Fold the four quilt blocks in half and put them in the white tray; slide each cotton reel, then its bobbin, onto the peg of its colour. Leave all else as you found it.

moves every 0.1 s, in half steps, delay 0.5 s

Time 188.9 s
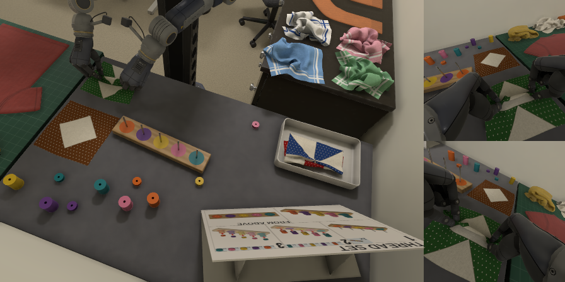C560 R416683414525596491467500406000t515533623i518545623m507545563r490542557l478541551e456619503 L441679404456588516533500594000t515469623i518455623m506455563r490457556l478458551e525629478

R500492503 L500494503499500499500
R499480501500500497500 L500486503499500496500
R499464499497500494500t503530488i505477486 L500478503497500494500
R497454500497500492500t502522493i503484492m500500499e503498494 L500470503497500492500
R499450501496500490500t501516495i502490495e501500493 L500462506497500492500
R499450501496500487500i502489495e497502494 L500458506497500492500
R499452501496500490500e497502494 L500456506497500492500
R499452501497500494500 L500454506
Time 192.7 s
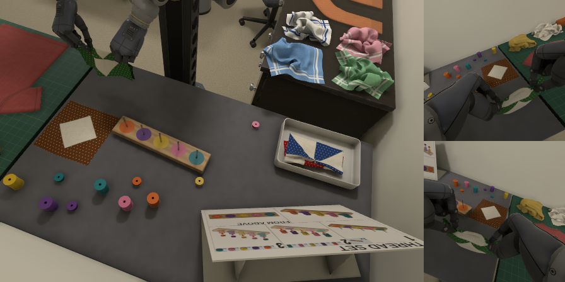C560 R416652415535593487467500406000t514534624i517546624m507545563r490543556l478542551e435627514 L442651406465593512533500594000t515469623i518455623m506455563r490457556l478458551e524630474

R517496497501502499500e473502504 L517498494500504500500
R537494488e477504500 L537494483500508497500
R561492478500504497500e479506490 L558490470500512494500
R580490473500508497500 L576490460500516494500
R589490470501510499500 L583490456499520493500
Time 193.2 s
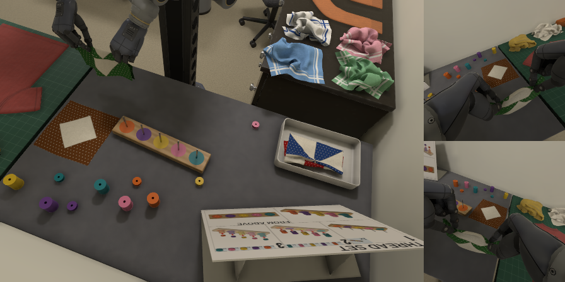C560 R416652414535593487467500406000t514534624i517546624m507545563r490543556l478542551e427628517 L442651406465593512533500594000t515469623i518455623m506455563r490457556l478458551e524630474

R589490470501508499500 L583488453499522493500
R588490468500508497500t502519493i503484492 L580490453499522493500
R586492467500510494500t503523492i504481491 L579492451497522492500
R586494467500510494500t503526490i504478488 L576494451497522492500
R586494467501510496500t504529488i505475486 L575494450497522492500
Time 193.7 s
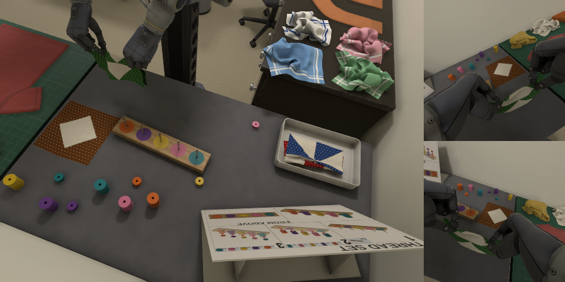C560 R431650409536592486462501407000t514534624i517546624m507545563r490543556l478542551e420629515 L456650398470594516543499590000t515469623i518455623m506455563r490457556l478458551e522630475

R586494467501510496500t504530487i505475485 L575496450497522492500
R586496464501510496500 L573498449494524492500
R585498463500510497500t504533485i506472483 L572498447494524492500
R583498461500510497500 L570496446494524492500
R582498460500510494500t503525491i504479489m500500499 L569496444494526492500
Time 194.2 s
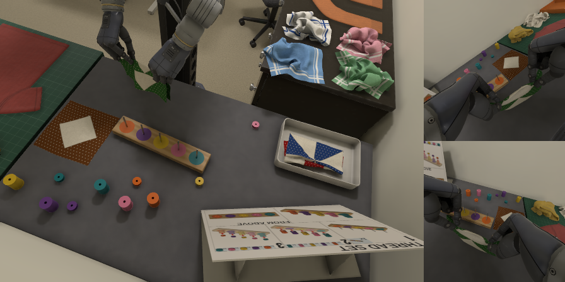C560 R454648400537591484455503411000t514534625i518546624m507545563r490543556l478542551e412632497 L478648385480596519560497580000t515469623i518455623m506455563r490457556l478458551e514632464

R580496456500510494500t503524491i504481490 L568498443494526492500
R579496454500510494500t504528489i505478487 L565498443493526490500
R579498454500512494500t504531487i505475485 L563496442491526492500
R578498453501512496500t504533485i506472483 L562496440491528492500
R576498451501510496500t505534484i507471481m500500501 L560498439491528492500
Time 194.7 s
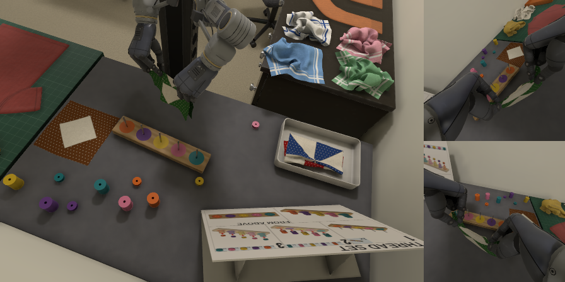C560 R478648388538591481447505416000t514534625i518545624m507545563r490543556l478542551e413628470 L498647369490598518576496565000t515469623i518455623m506455563r490457556l478458551e511630444

R562498460499508496500 L548498449493522493500
R542498471499508496500 L534496466494516494500
R521498487 L517496483
Li506528482
L497498503499500499500
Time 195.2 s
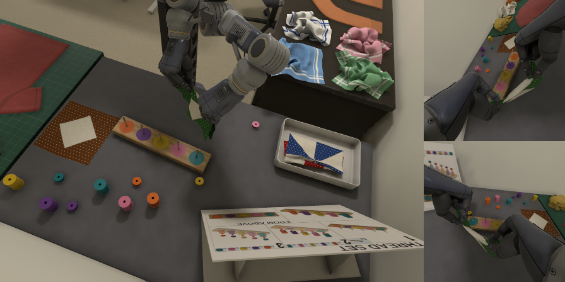C560 R500647375539589478438508422000t514534624i518546624m507545562r490543556l478542551e429616451 L516647353502599513590493544000t515469623i518455624m506455563r490457556l478458551e516622423

Rt505533486i506472483
Rt503525491i504479489m500500499
Rt503517495i503486494r500500499l500501499 B502501503
B506502512
Rt503518494 B512504525
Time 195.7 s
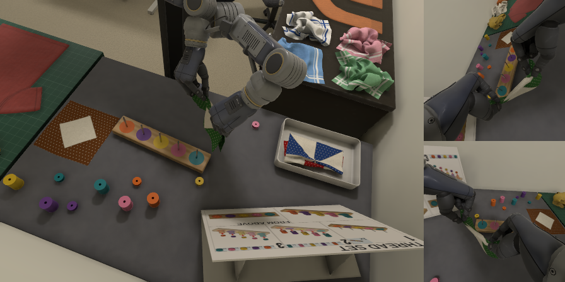C560 R508647369540588475435509425000t514535624i517546624m507545563r490543556l478542551e440608446 L523647345506599510593491535000t515469623i518455624m506455563r490457556l478458551e521616414

B517507537
Rr500500501l500499501 B522509547
B527511556
L501498501 B531513564
Rm500500501l501500500 B533514570
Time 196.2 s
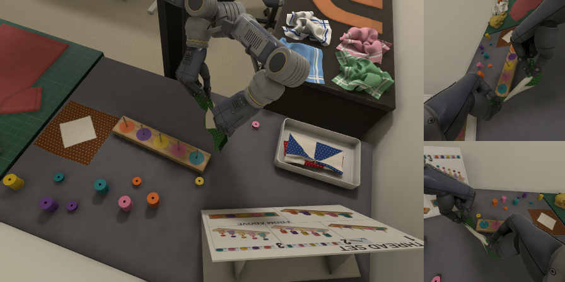C560 R513647368541588477438509422000t514534625i517546624m507545562r490543555l478543550e442608442 L528647345506599510592491538000t515469623i518455624m506455563r490457556l478458551e524616414

Rt503522492i503483491 B535515575
Rt504525491i504480490 B536516577
Rt504528489i505477487 B536516577
Rt504530487i505474485 B535515575
Rt505533485i506471482 B533514572
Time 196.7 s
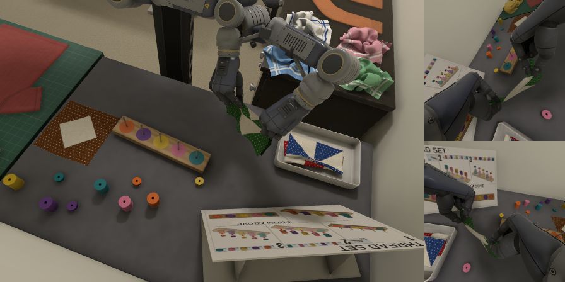C560 R538647364545588485454509412000t514534625i517546624m507545562r490543556l478542551e452608426 L557647344504599511583491555000t515469623i518455624m506455563r490457556l478458551e538616411

Rt506534484i507470481 B531513566
B527512558
B523510549
B518507538
B513504527
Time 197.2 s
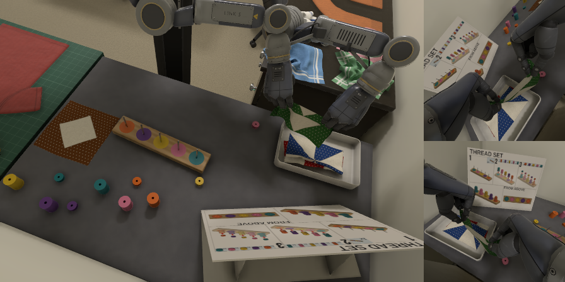C560 R576647368547588499481509402000t513536625i517547624m507545563r490543556l478542551e476608403 L601647355500599511564491577000t515469623i518455624m506455563r490457556l478458551e563616413

B507502515
hold
hold
hold
hold
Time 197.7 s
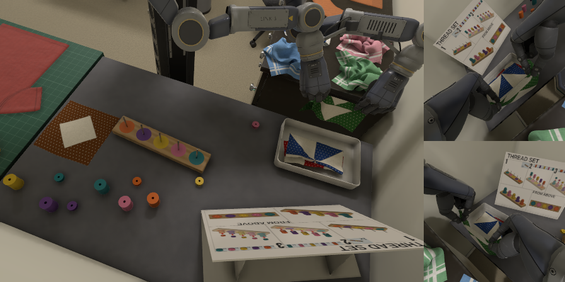C560 R600647377546588507500509400000t513536625i517547624m507545563r490543556l478542551e497608391 L627647368498599511548491587000t515469623i518455623m506455563r490457556l478458551e579616419

hold
hold
hold
hold
hold
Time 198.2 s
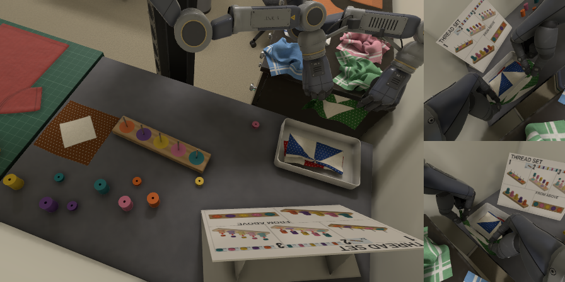C560 R601647378547588508501509400000t513536625i517547624m507545563r490543556l478542551e499608390 L628647370498599511547491588000t515469623i518455623m506455563r490457556l478458551e581616420

hold
R497502500 L499502501
R499514501e503514500 L499514501e501514499
R497530503e503532500 L497530500e501532499
R496544501e500542500 L497544500e501542499
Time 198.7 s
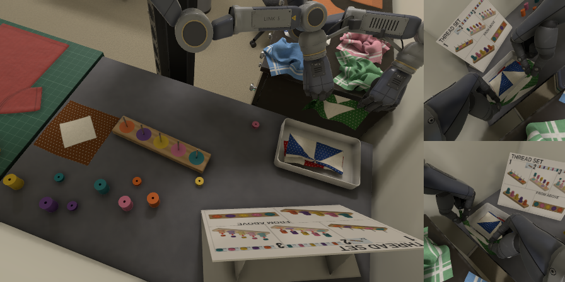C560 R602647377546588508501509400000t513536625i517547624m507545563r490543556l478542551e499608390 L628647369498599511547491588000t515469623i518455623m506455563r490457556l478458551e581616420

R497550500t505527488i505475486m500500499r500500499e500542500 L499550501e501542501
R497548500t505528488e501542501 L499548501e501542501
R496540501t505530487i506473484e501542501 L497540500e501540499
R496534501t505527489i505476487e501540499 L496532501e503538497
R496522501t504519493i503484492e503534497 L497522503e504534496
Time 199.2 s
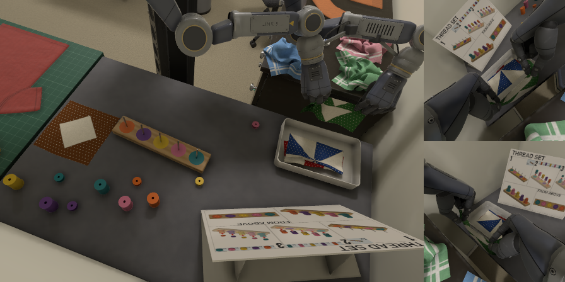C560 R602652378546588508501509400000t513536625i517547624m507545563r490543556l478542551e500611390 L628652369498599511547491588000t515469623i518455623m506455563r490457556l478458551e581620420

Rt504517494i503485493 L499508501
hold
hold
Rt504520493i503482491
Rt504523491i504479489m500500501
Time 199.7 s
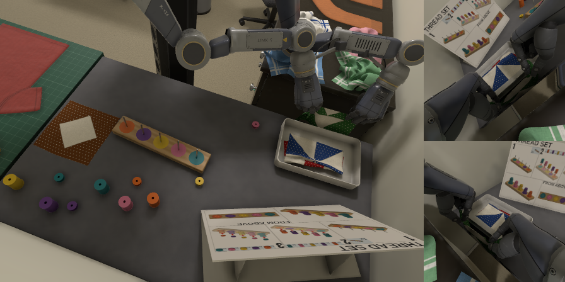C560 R602664377546588508501509400000t513536625i517547624m507545562r490543555l478542551e499623390 L628664369498599511547491588000t515469623i518455623m506455563r490457556l478458551e581631420

hold
Ri503480490
Rt504518493i503484492
Rt504522492i503481490
Rt504525490i504478488
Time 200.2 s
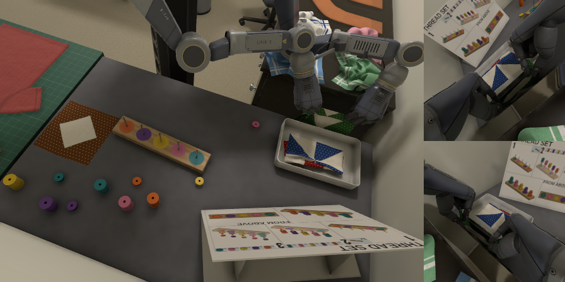C560 R602664377546588508501509400000t513536624i518547624m507545562r490543555l478542551e500625390 L628664369498599511547491588000t515469623i518455623m506455563r490457556l478458551e581633420

Rt505528488i505475486
Rt505531486i505472483
Rt506533484i506470481
hold
R494500497 L494498494
R491500489 L493498487
R489500480t506532485i506471482 L490500476
R486502475t504524491i504478489m500500499 L489502469
R486504472t504523491i504479489 L487502468499502499500
R486504472t505526489i505476487 L486502469
R486504472t505530487i505474485 L486504469
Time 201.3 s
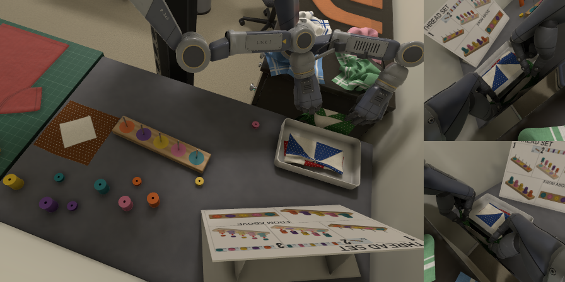C560 R602665377546588508501509400000t513536624i518547624m507545563r490543555l478542551e499626390 L628665369498599511547491588000t515469623i518455623m506455563r490457556l478458551e581633419

R484504470t506532485i506471482 L487504468
R484506470t506534484i507470481 L487506468
R486506469 L487506468
R484508468499500499500 L489508469
R484510470500500497500m500500501 L487508470
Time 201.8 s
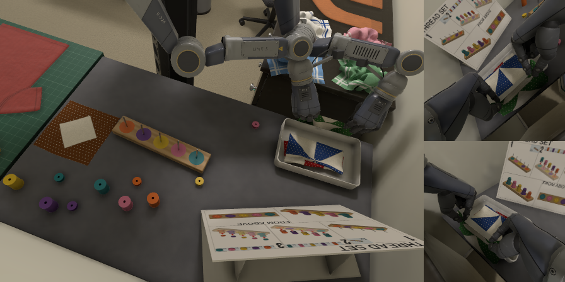C560 R599666370546588508501509400000t513536624i517547624m507545562r490543555l478542551e496627387 L625665361498599511547491588000t515469623i518455623m506455563r490457556l478458551e581632417

R484512470 L487510470
R484510470 L489510469
R486512469 L489512472
R487516470 L489514472
R486518472 L489516472
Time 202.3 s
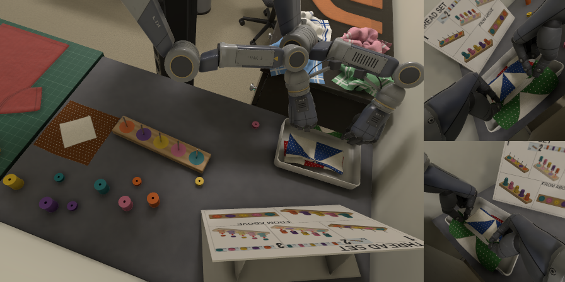C560 R596668361547588508501508400000t513536624i517547624m507545562r490543555l478542551e492630384 L622668351498599511547491588000t515469623i518455623m506455563r490457556l478458551e580630413

R486518475 L489518475
R486522475 L489520477
R489524477 L490522479
R489520483 L493518482
R491514489 L494514489
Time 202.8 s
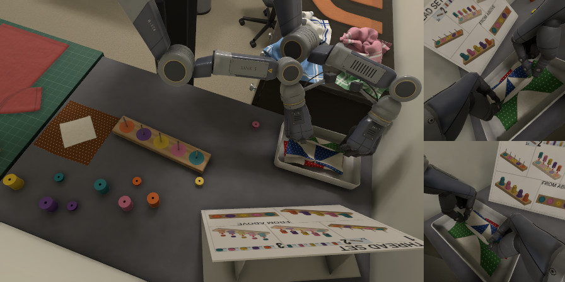C560 R593672353547588508501509400000t513536624i517547624m507545563r490543555l478542551e489631382 L619671344498599511547491588000t515469623i518455623m506455563r490457556l478458551e580629410

R494508494 L496506496
hold
L499498501
hold
Rt506533484 Lt504470488
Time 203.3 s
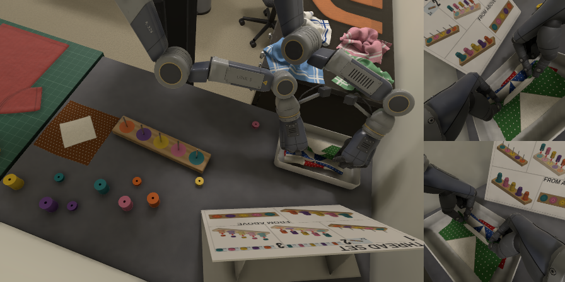C560 R591677347547588509501509400000t513536624i517547624m507545563r490543555l478542551e487632381 L617677337498599511547491588000t515469623i518455623m506455563r490457556l478458551e580626407

R494500500t505527488i505478487m500500502r500499502l500499501 Lt503475491i504520488m500500502r500500501l500501501
R496500499t503509496i501498497m500499506r500498506l501497503 L499500501t501489497i500500498m500501506r500503503l501502503
R496500499t502494500i498517502m500499510r500499506l501498507 L497500500t500503501i497480503m500501510r500502506l501502507
R496498499t502489500i497520501m500499508r500498508l501499507 L499498499t500507501i497479501m500501509r500501508l500501504
R496498496t502487501i497520501m500500505r500499505l500500505 L497498497t500510502i498479501r500500507
R496498496t501493501i499509500r500499503l500500502 L494498497t500505501i499492500l500500502
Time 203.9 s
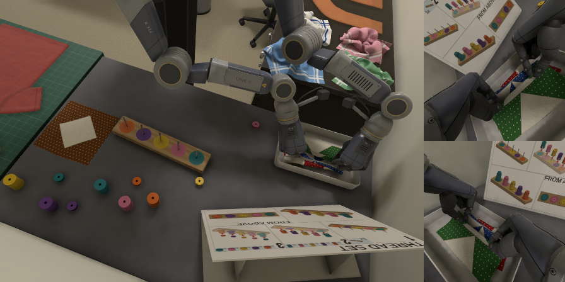C560 R590679346548588508501509400000t513536624i517547624m507545563r490543555l478542551e487632381 L616679336498599511547491588000t515469623i518455624m506455563r490457556l478458551e579626407

R494496494t500498500i500502500r500500501l500500501 L493498496m500500501
R494496494t500501500i500498500 L494496494
R496494496 L496492496i500501500l500500501
R497490497 L494488497
R497482497 L496484499i500501500
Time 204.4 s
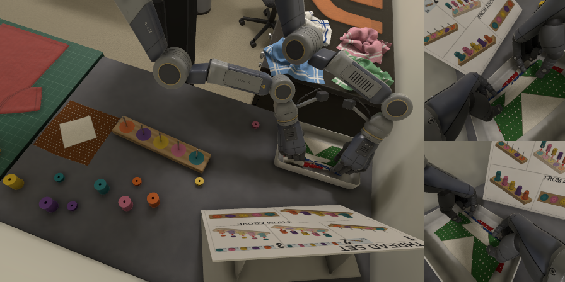C560 R590679345547588508501509400015t515526624i515568625m507544574r490540565l479539559e487632381 L616679335499599511547491588015t515474624i515432625m506457574r490460565l478460556e580625406

R497478500 L496478501l501500501
R497472503 L499472504
R500468506 L499468507
R500464508 L500464511
R501464513 L501464513
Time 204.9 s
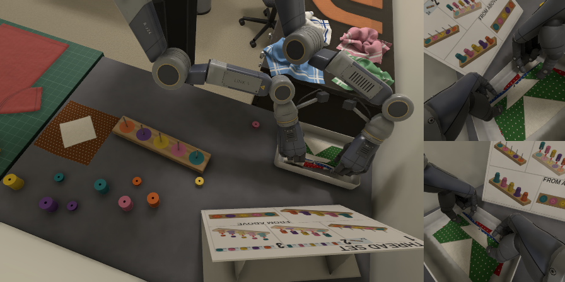C560 R589677343547588508501509400014t515526624i515567625m507544574r490540566l479539559e486632380 L616677334499599511547491588015t515474625i515432625m506457574r490460566l478461559e580625405

R500474511 L500474511501500501500
hold
R499498501
hold
L497498500
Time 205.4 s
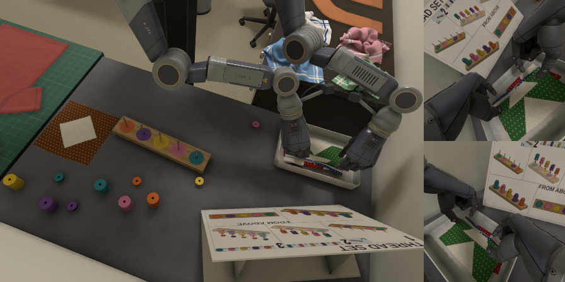C560 R590669345548588508501509400014t515526624i515567625m507544574r490540566l479539559e487631379 L616669336499599511547491588015t515474625i515432626m506457574r490460566l479461560e580625406

R497492503e500488494 L497490500e501490499
R497476503e500474494 L497476503e501474499
R497458500e501460496 L497460503e501460499
R497448500e503456497 L496450501e503454497
R496450501e503456497 L496448501e503454497
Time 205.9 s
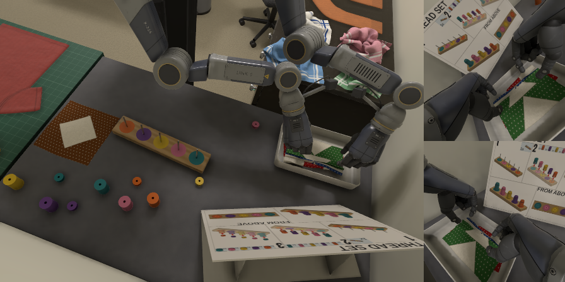C560 R590668345547588508501509400014t515526624i515567625m507544574r490540566l479539559e487631379 L616668336498599511547491588015t515474625i515432626m506457574r490460566l479461560e580625406

R496454501e501456499 L499452501e503456497
R497458500e503458500 L499456501e501456499
R499464501e501458501 L499464501e501458499
R499478501e501466501 L496478501e500466500
Re500484500
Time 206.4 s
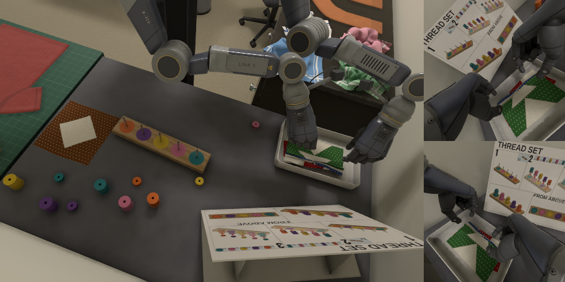C560 R590657345547588508501509400014t515526624i515567625m507544574r490540566l479539559e487621379 L616657336498599511548491588015t515474625i515432626m506457574r490460566l479461560e580616406

hold
hold
hold
hold
B498499497
